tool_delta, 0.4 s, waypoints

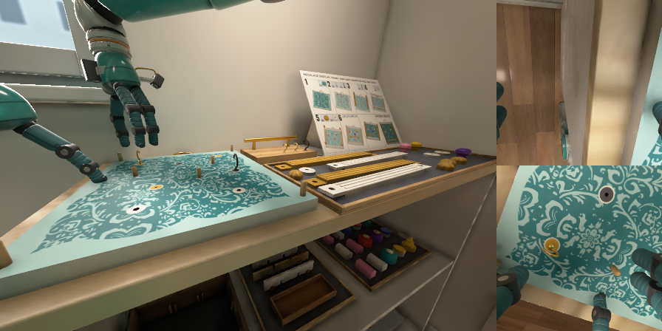R -228 46 332, 11 99 -7, 80 -13 -58, 92, tips 0 -54 146, 12 54 147, -12 54 147. L -315 107 223, 14 99 8, 90 -16 40, 126, tips 0 75 145, 12 -74 147, -12 -74 147. Base. Head -23 17. Camera 924, 0 29 96, 100 0 0

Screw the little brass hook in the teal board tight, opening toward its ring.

R498519500495497519534t500480500i500519500m500520499 L499496513508499499492t500486505 B500500500 E501500
